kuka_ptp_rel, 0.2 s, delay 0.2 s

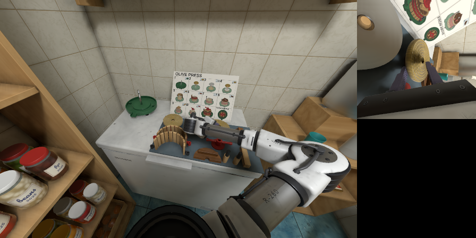R joints 78 100 -103 124 39 -95 23, 703 -282 60, 38 -73 -56, 26 -50 83, 47. Torso joints 597. Base. Head -8 41. Camera 253 -11 548, 75 -11 -65, -14 -99 0

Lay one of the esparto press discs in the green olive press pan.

PTP_REL {A1 0.02, A2 0.04, A3 0.10, A4 -0.03, A5 -0.05, A6 0.05, A7 -0.09}
GRIP(7.0)
